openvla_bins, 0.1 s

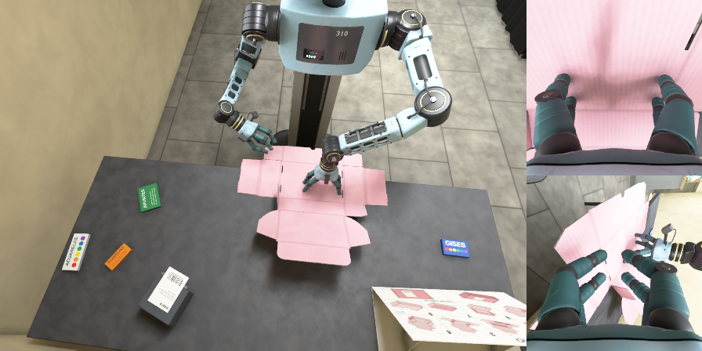R 24 -117 1182, 80 56 24, 45 -28 -85, 18, tips 19 -17 131, 19 18 131, -19 18 131, -19 -20 131. L 226 44 1150, 1 58 81, 99 9 -7, 112, tips 18 66 131, 19 -66 131, -19 -66 131, -19 66 131. Base. Camera 1807, -3 -47 -88

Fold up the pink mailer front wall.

134 118 139 130 131 132 21 128 129 128 128 127 128 128 127 128 128 129 128 128 128 128 128 128 128 231 128 128 128 128 128 128 128 128 128 128 128 128 128 128 128
